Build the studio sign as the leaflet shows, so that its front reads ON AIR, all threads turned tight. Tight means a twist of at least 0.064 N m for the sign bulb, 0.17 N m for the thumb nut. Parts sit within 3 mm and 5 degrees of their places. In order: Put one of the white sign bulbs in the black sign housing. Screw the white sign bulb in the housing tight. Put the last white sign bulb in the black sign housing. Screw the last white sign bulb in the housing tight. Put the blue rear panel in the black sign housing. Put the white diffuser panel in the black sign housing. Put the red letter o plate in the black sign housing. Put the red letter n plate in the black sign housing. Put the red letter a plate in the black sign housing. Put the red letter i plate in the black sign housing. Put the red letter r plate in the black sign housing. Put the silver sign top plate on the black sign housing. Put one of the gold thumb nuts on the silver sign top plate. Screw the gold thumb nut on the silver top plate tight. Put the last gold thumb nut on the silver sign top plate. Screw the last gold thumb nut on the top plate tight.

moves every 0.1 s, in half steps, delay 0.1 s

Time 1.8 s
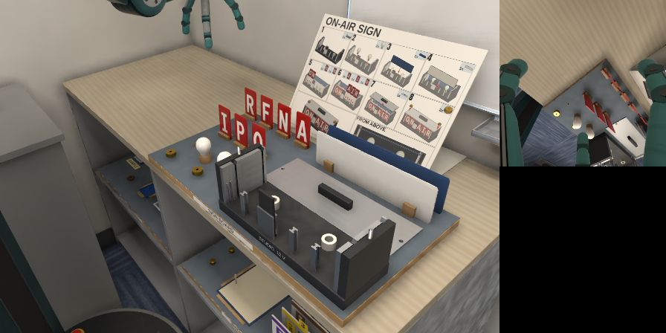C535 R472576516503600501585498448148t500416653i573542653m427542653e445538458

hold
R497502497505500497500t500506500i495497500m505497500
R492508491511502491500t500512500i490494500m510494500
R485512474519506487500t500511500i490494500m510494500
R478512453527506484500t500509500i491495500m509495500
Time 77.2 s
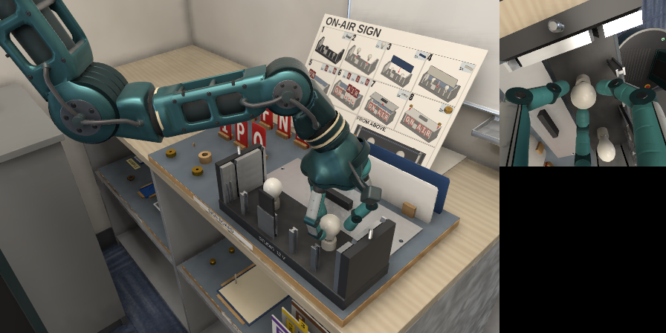C535 R526613375499600500402499518040t500471652i525514653m475514652e443558379

R498500499500504500500
R500500500500506500500t500505500i495497500m503498500
R499500502500510500500t500500501i499500499m503498500
R499500502500528500500t500499500i500500499m503498500
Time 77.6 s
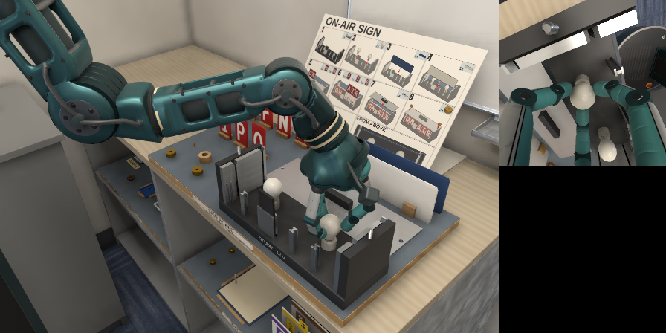C535 R525613374499600500403499523032t500475653i521512653m479512652e443558379

R499500502500552500500t500503499i495497498m502499499
R500500500499580502500t500510496i489493496m508495496
R500502500499602502500t500514494i484491493m513493493
R502502501500610500500t500515494i484491493m514492493
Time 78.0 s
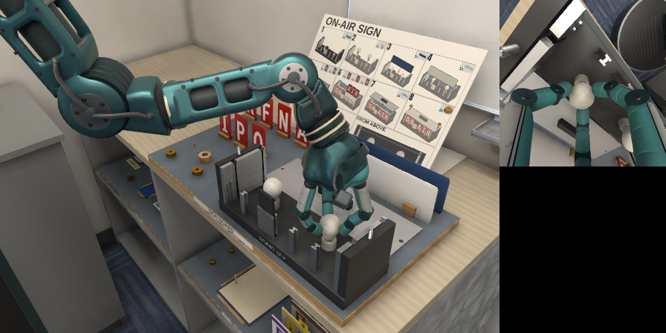C535 R525613374499600501429499571029t500476652i519511652m481511651e448556382

R502500501500612500500t500516493i483490491m515491492
R502500501500612500500t500517493i482489491m516490492
R500502500500612500500i483489491
R500500500500612500500m515490492
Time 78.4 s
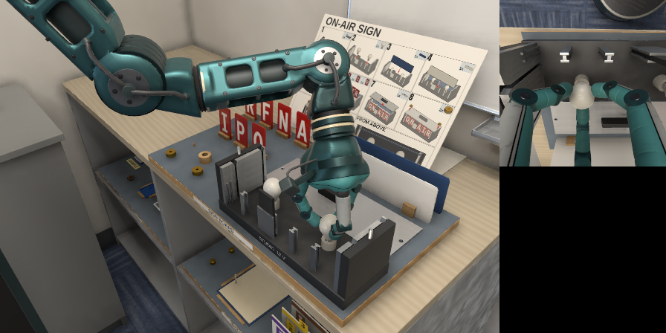C535 R525613375500600501505499600028t500476652i519511652m481511651e461549385

R500500500500612500500
R500502500499610502500
R500502500501610503500
R500500500502612501500
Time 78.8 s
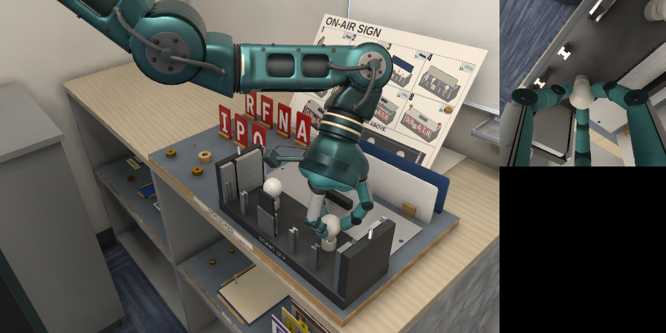C535 R526613374501600501577499563028t500477652i518511652m481511651e476537382

R498500499500612500500i483489491m515490492
R497502501500610500500i483489491m515490492
R497500501500612500500i483489491m515490492
R497500501502612501500i483489491m515489492
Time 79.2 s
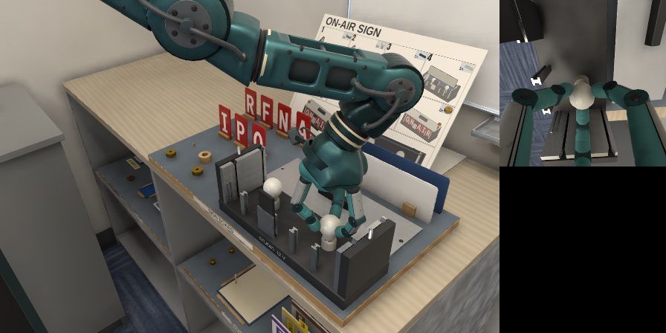C535 R526613374501600499599498485028t500477652i518511652m481511651e481530376

R499502502502610501500i483489491m515489492
R499502502500612500500i483489491m515489492
R497502501501612498500i483489491m515489492
R497502501501612498500i483489491m515489492
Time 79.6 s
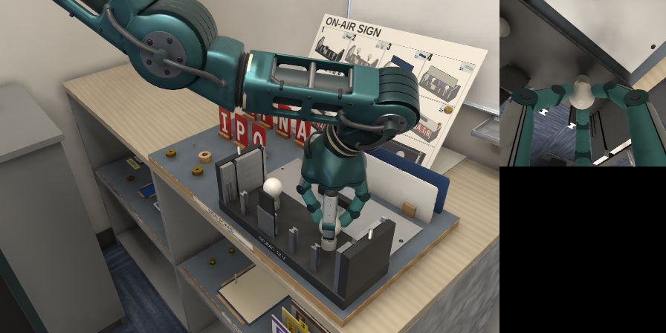C535 R526613374500600499555499417027t500477652i519511652m481511651e472540370

R499502502501612498500i483489491m515489492
R499502502501612498500i483489491m515489492
R499502502501608498500i483489491m515489492
R499502502501592498500i483489491m514489492
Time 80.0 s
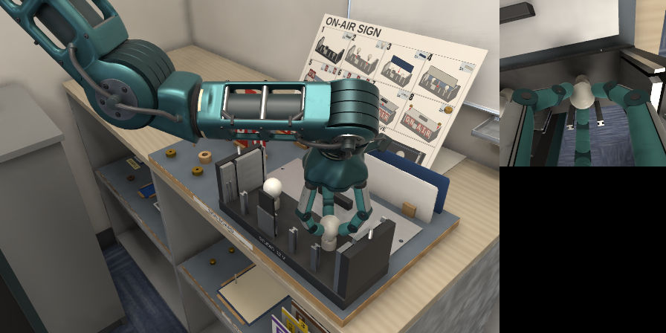C535 R526613374499600499477499403026t500479651i519511652m481511651e457550371

R499504502500570500500t500513494i483489491m514489492
R499506502498538499500t500511495i484489492m513490493
R497508501498514499500t500509496i485490492m512490494
Ri485490492m511491494
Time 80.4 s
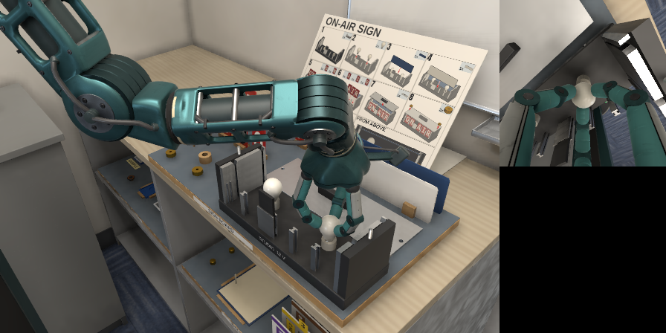C535 R526613375500600500447500415024t500481651i518511652m482511651e452553372

Rt500508496i485491492m511491494
Rt500506497i489493495m509493496
R497508501498498499500t500502499i496498499m503498499
R497508501498492499500t500499500i501500500m499500500
R497508501497472501500t500499500i501501500
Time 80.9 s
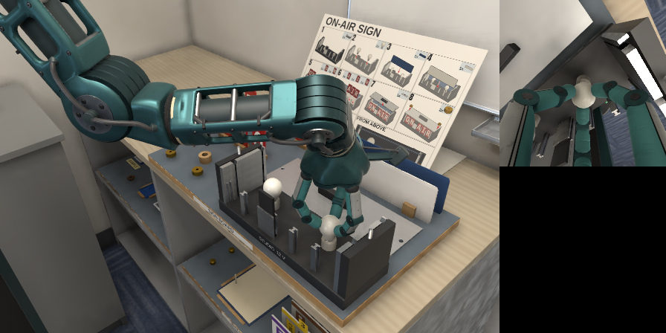C535 R526613375500600500449500414026t500480651i519511652m481511651e452553372

R498508499497446501500t500498500i501501500m499501500
R499506497498416499500t500498500i501501500m498501500
R499502497500392500500t500496500i502501499m496502500
R500500500500384500500i502501499m496502500
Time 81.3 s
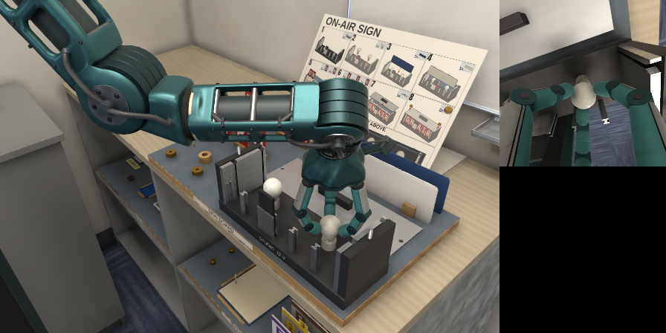C535 R525614374500600499505499400033t500476651i522513652m479512651e462548370

R500498500500382500500t500498500i502501499m498501500
R500498500500382500500i502501500
R502498501500384500500t500499501m500500501
R501498503500384500500t500498501m499500501
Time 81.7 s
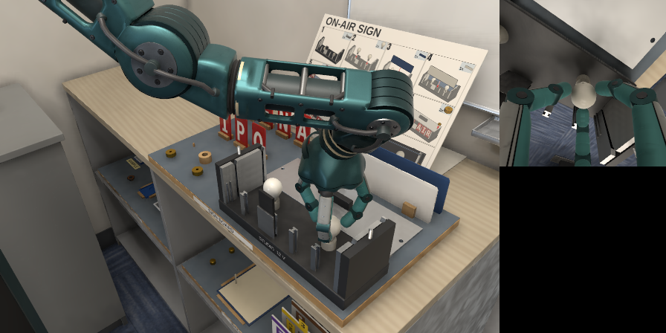C535 R525613374501600500573499432037t500474651i524514652m477514651e473539371

R501498503500382500500t500497501m499501501
R499498502499382502500
R499498502498384499500i501500501
R499500502498384499500
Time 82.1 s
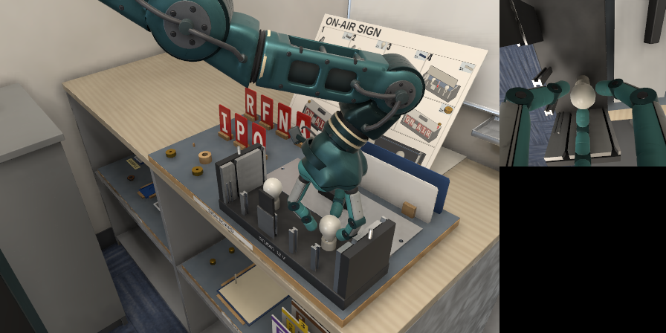C535 R525613374501600501597499523040t500472652i525514652m476514652e480532379

R497500501498382499500
R500500500500382500500
R498500499500386500500
R498500499498406499500
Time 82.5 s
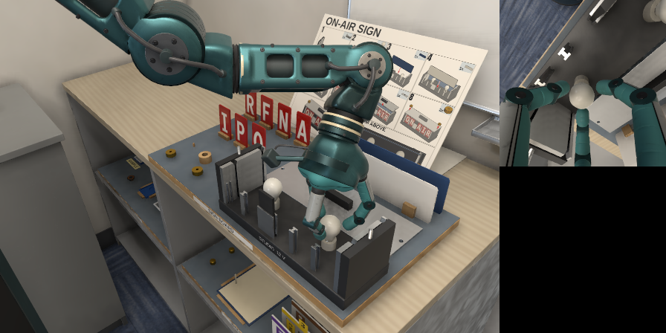C535 R525613375501600502545498589041t500471652i525515653m476514652e468543384

R498500499498430499500
R500500500498460499500
hold
hold
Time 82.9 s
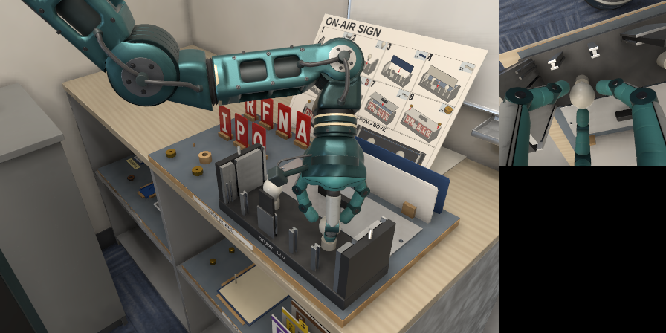C535 R525613374500600501513499599041t500471652i525515653m476514652e462548385

hold
R500484500t500501500i499499499
R500468504501500498500t500504499i494496498m505497499
R509462519500496480500t500501500i498499500m501499500
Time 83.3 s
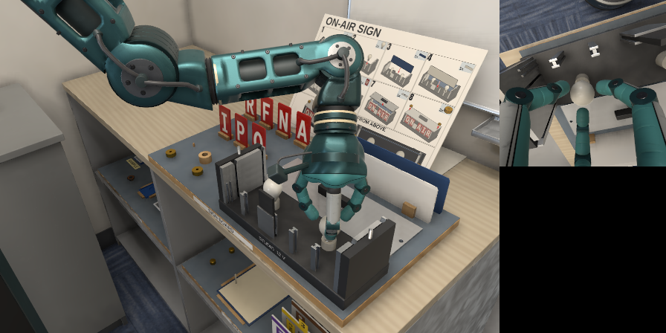C535 R525611374501600501513499599040t500472652i525514652m476514652e462548385

R522466540498488460500t500502499i497498499m503498499
R532474562495470447500t500507498i491495497m509495497
R541482575492450444500t500499500i499500500m500500501
R550488581486434461500t500504499i494497498m506497498
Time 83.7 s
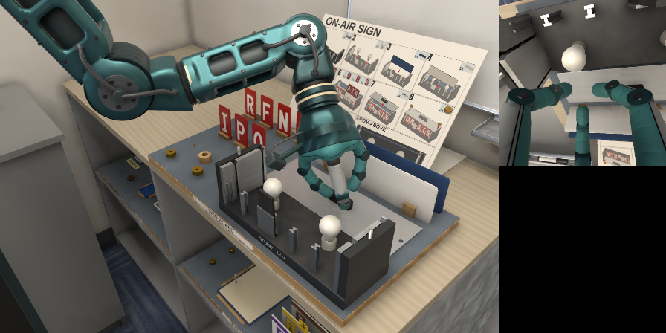C535 R533603387535594502491502600025t500477651i517510650m482510651e447555388

R554490581480426480500t500498502i504502502m496502502
R553494573476428490500
R548498565477434492500
R537498551481450494500
